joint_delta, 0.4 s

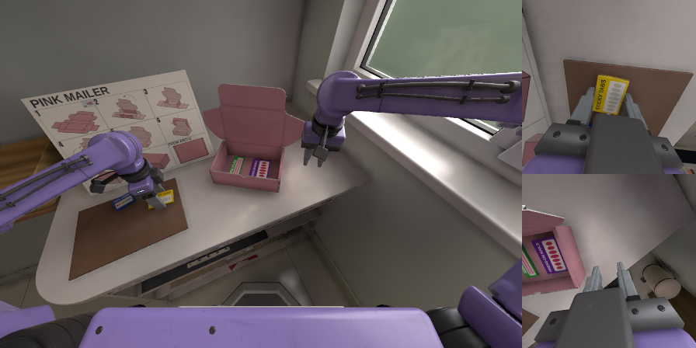R joints 148 31 42 107 -27 -82 83, 476 -154 120, 8 -2 -100, -17 -99 0, 30. L joints 101 81 82 124 -50 -113 12, 408 322 19, -1 0 -100, -92 -38 0, 51. Torso joints 590. Base. Head 0 52. Camera 126 0 499, 62 0 -78, 0 -100 0

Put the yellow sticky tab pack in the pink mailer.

R499499500499500500500500 L545376533402603425767498
